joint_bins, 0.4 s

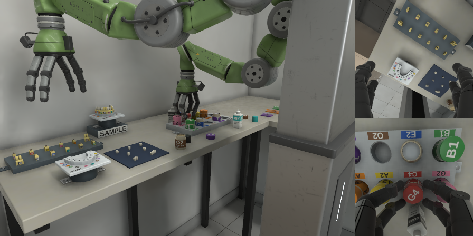R joints -5 -8 21 95 126 140 42, 431 -163 57, 0 0 -100, 0 100 0, 30, tips 18 -23 147, 18 23 147, -18 23 146, -18 -23 147. L joints 26 -34 90 59 115 154 -150, 402 352 207, -1 0 -100, 52 -85 0, 126, tips 18 74 147, 18 -74 147, -18 -74 147, -18 74 147. Torso joints 831. Base. Camera -251 579 304, 68 -69 -26, -71 -71 1

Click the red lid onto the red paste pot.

128 125 141 127 112 149 112 46 128 132 128 128 125 128 128 126 129 128 131 128 128 128 128 128 128 128 128 255 128 128 128 128 128 128 128 128 128 128 128 128 128 128 128 128
